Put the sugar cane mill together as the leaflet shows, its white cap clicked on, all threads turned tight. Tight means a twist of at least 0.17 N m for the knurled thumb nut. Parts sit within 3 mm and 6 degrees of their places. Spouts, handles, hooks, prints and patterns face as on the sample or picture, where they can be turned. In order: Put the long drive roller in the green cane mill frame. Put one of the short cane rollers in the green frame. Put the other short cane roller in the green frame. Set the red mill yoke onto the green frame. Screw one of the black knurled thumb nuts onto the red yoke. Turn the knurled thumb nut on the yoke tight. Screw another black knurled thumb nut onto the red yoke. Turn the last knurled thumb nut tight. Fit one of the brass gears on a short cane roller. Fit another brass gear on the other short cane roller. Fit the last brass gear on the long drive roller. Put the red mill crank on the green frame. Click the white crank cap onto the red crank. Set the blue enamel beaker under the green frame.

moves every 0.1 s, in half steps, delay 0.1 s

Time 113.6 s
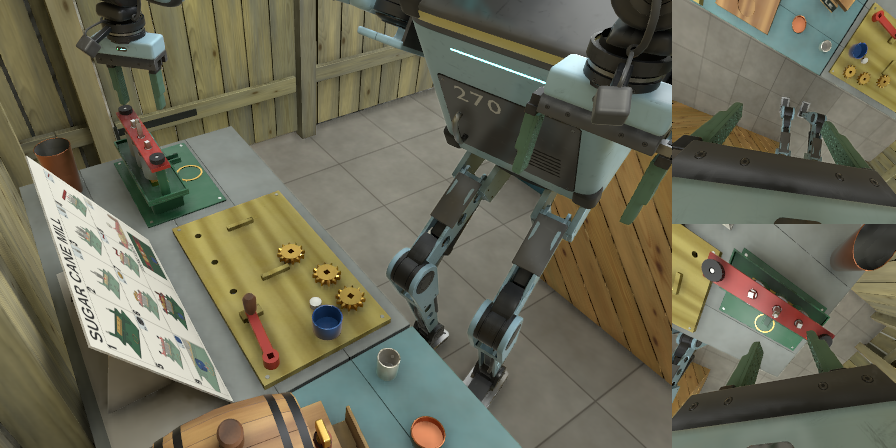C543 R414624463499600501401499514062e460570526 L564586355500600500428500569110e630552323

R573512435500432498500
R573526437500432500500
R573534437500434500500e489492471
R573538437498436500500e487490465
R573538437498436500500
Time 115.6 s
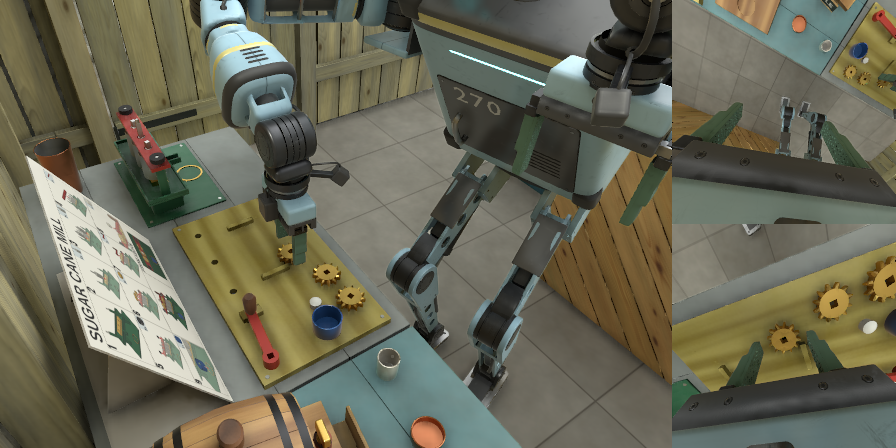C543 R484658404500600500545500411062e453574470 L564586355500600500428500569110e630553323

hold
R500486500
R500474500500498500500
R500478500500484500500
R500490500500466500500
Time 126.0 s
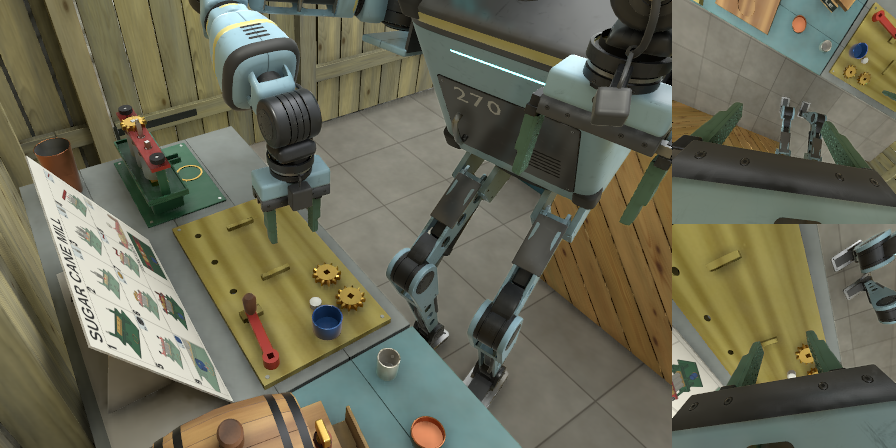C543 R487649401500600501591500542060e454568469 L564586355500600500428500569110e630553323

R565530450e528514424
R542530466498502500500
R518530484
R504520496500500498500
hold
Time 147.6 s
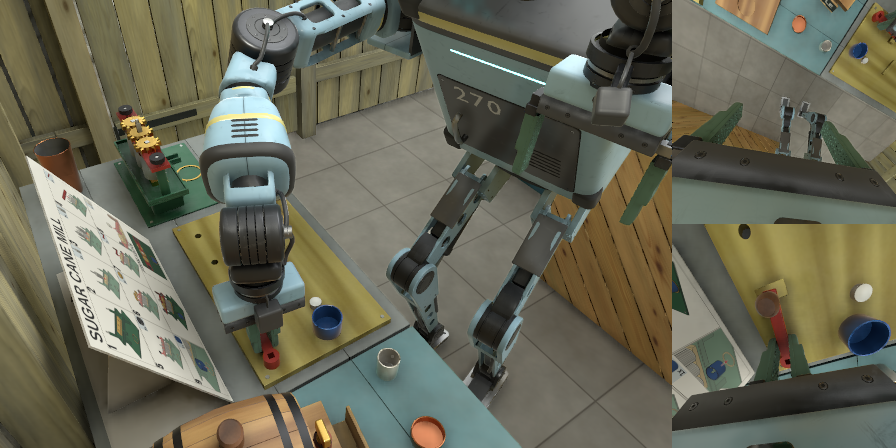C543 R477661357500600500590500543014e474582431 L564586355500600500428500569110e630553323

hold
R500484500
R498466504
R488448517500498500500
R479440534
R462448559
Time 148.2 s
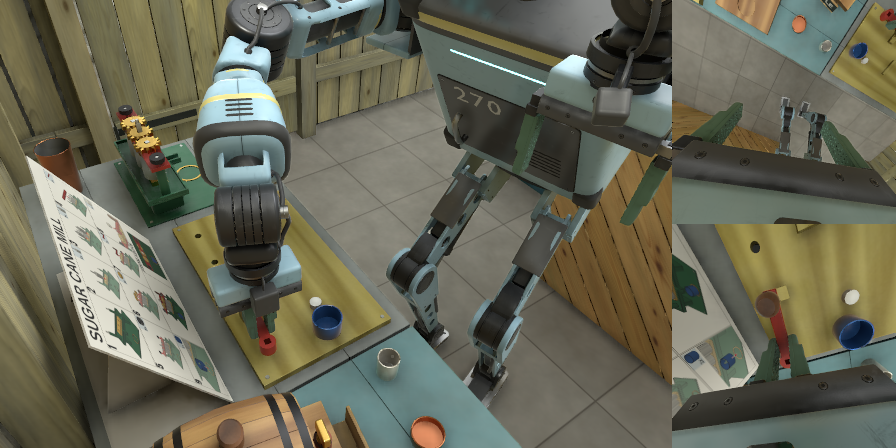C543 R475652360499600500590501543014e472578433 L564586354500600500428500569110e630553323

R450462577500498498500
R443470585500496498500e452466582
R443470585e457470584
R445470585502498500500e464480583
R445474587502496500500e470484583
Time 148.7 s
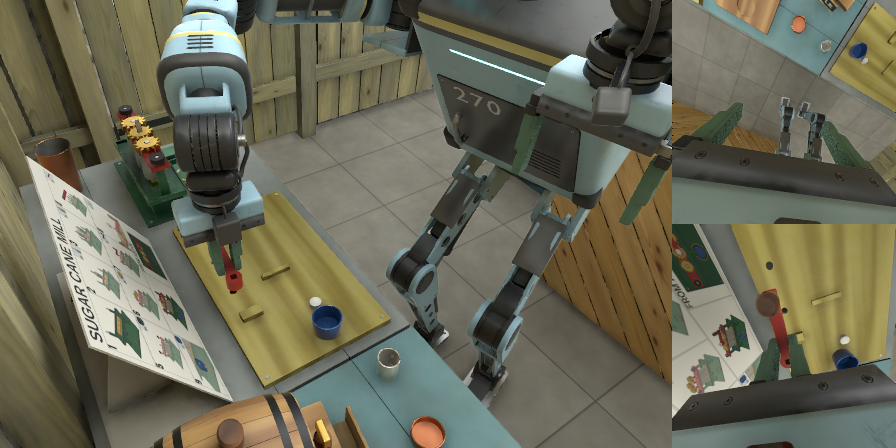C543 R461643381500600500589500545014e459568454 L564586355500600500428500569110e630553323

R444468583
R445472585
R446470583500498500500
R445472585500496500500
R443472585502496500500e496490580
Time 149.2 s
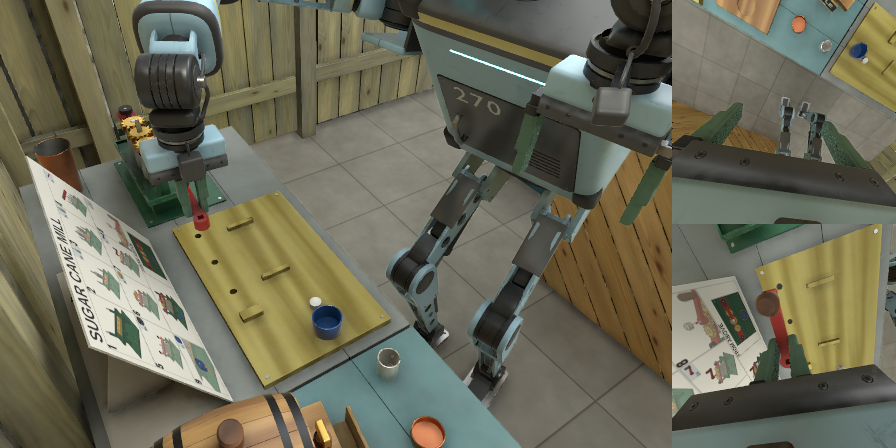C543 R446635404500600499588500547014e453565478 L564586355500600500428500569110e630553323

R443472585
R445472585502498500500
R443474585
R443474585500498500500
R443476587500496500500e512500565
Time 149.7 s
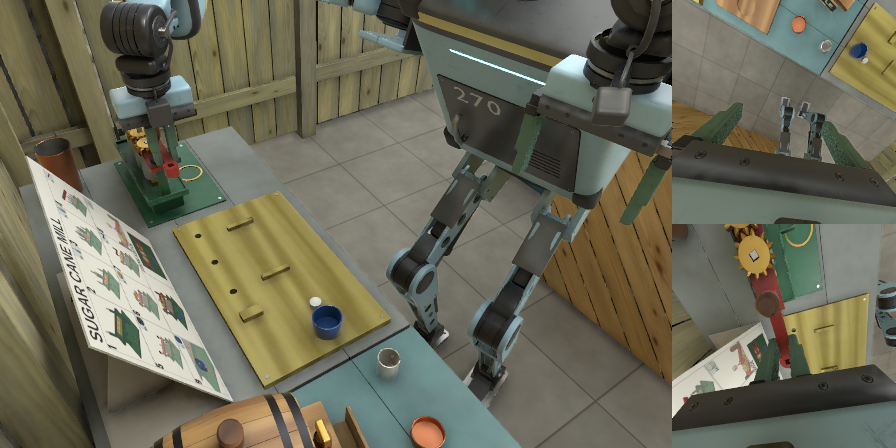C543 R430627427500600500587500550014e453564499 L564586355500600500428500569110e630553323

R443476587
R443476585502498500500
R443476585502498500500
R446478583500496500500
R453484574
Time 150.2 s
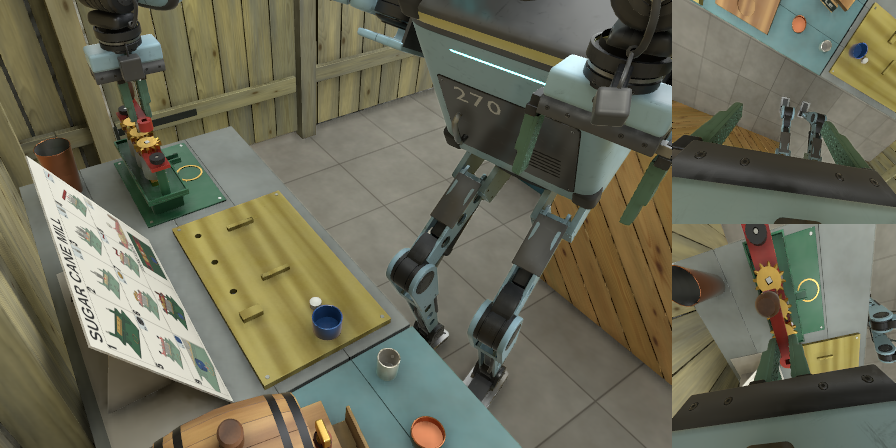C543 R415620451501600500585500552014e456566515 L564586355500600500428500569110e630553323

R462494559
R477510534502500502500
R491524513
R498518502
R500506500
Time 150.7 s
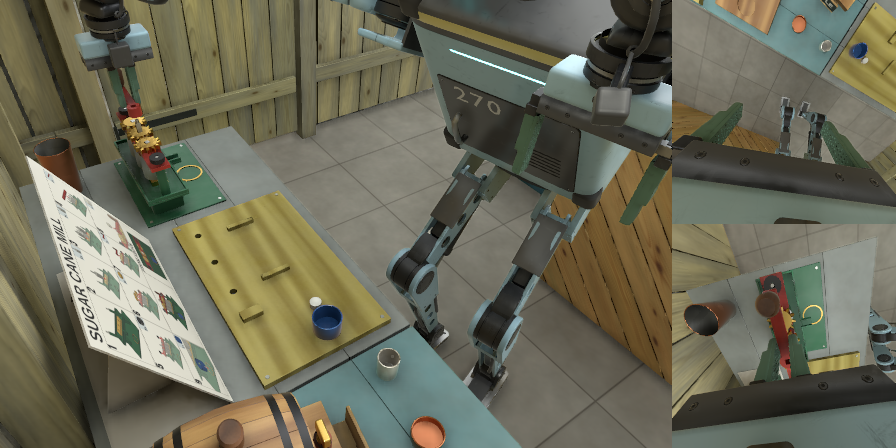C543 R408622462500600500585500553014e458569521 L564586355500600500428500569110e630553323

hold
hold
R500504498500498500500
R500510498
R500512498
R500514500
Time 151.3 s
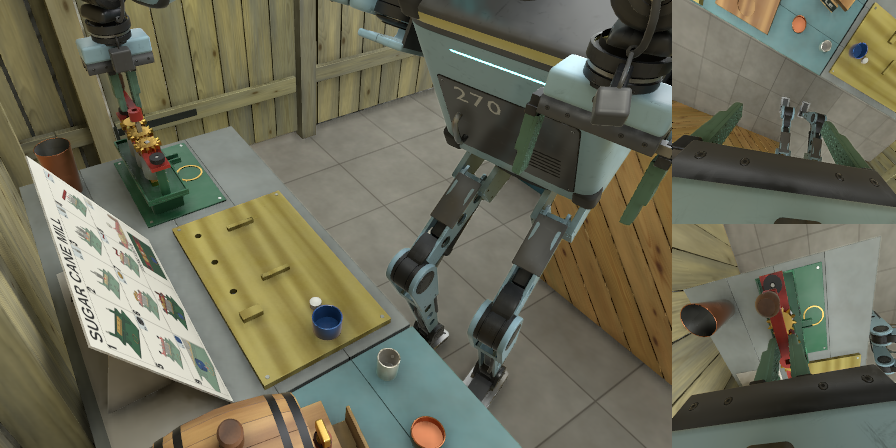C543 R408624461500600500584500554014e458570521 L564586355500600500428500569110e630553323

R500514500
R500514500
R500514500e500494498
R500516500e500498500
R500514500e498502498
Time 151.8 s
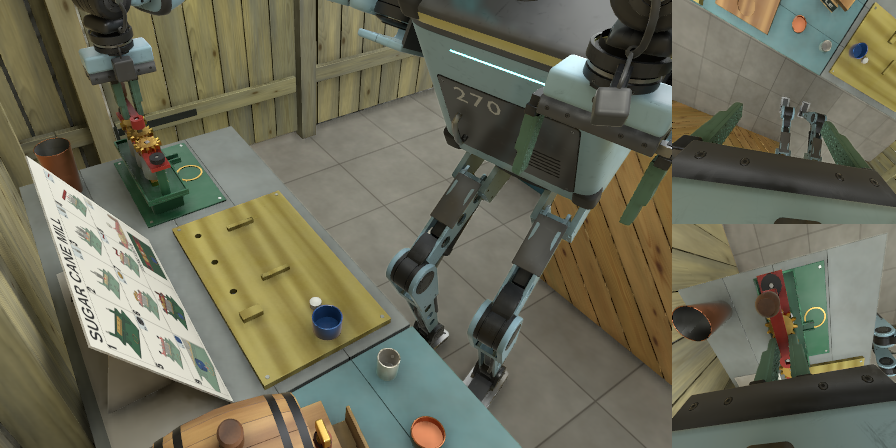C543 R408628461500600500584500554014e457570521 L564586355500600500428500569110e630553323

R500516500500502498500
hold
R500502500500500500500
hold
hold
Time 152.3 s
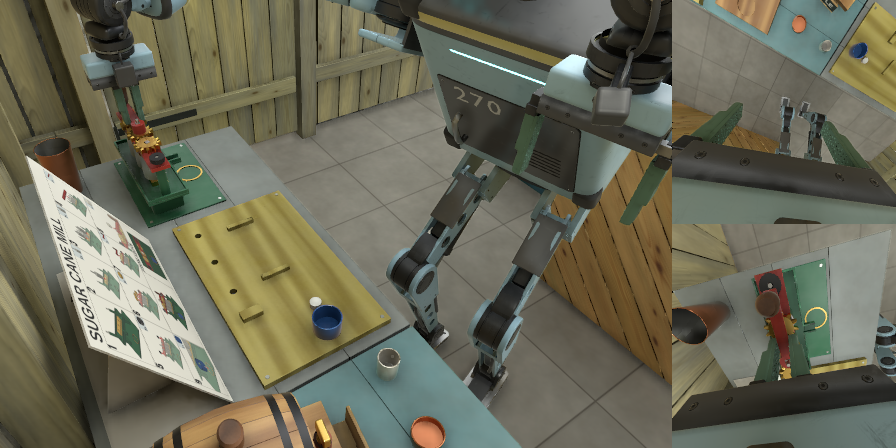C543 R408630461501600500585500553014e457570520 L564586355500600500428500569110e630553323

R500502500500500500514
hold
hold
hold
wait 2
R500482500
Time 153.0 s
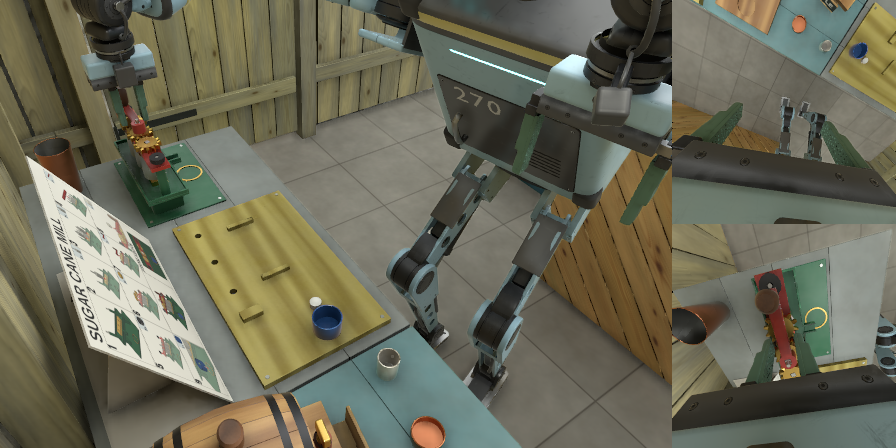C543 R408631461501600500585500553028e457570521 L564586355500600500428500569110e630553323

R502464498500500500504
R513458487
R529464473
R549486451
R567508434
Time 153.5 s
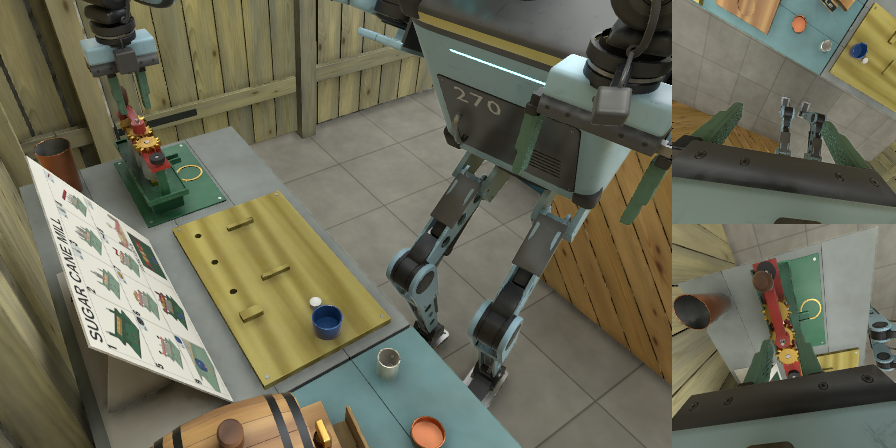C543 R412622457500600500585500553032e457569520 L564586355500600500428500569110e630553323

R576522427e492490475
R578526425
R580526426
R578526425
R576528425
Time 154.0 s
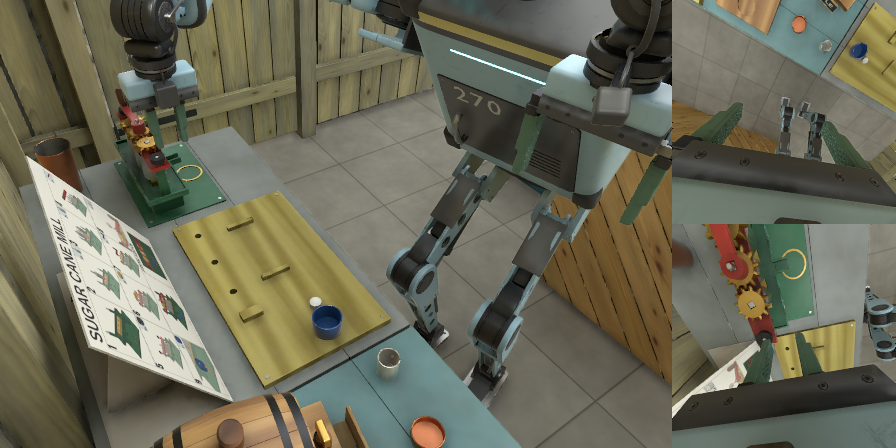C543 R433629437500600500585500553032e455567513 L564586355500600500428500569110e630553323

R576530425e488492437
R576530427e491490433
R576530427e493492427
R576532427e496498421
R576532425e500500416
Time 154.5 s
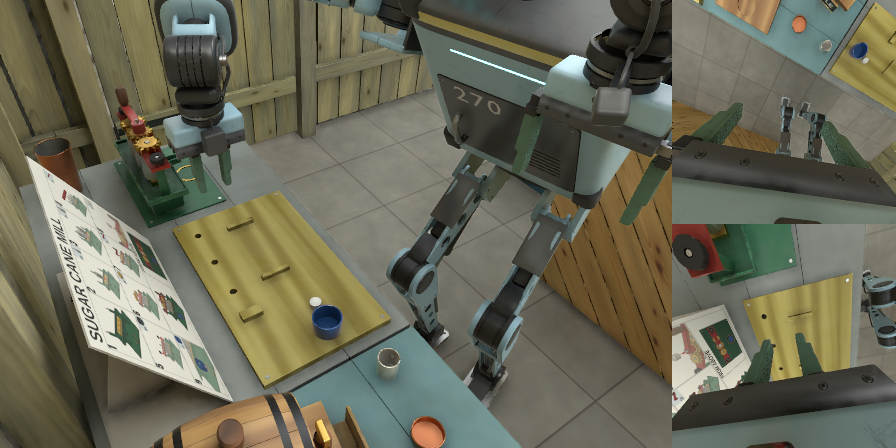C543 R454637417500600500585500553032e452565495 L564586355500600500428500569110e630553323

R576530425
R576530427
R576530427
R576532425
R576532425e528510404
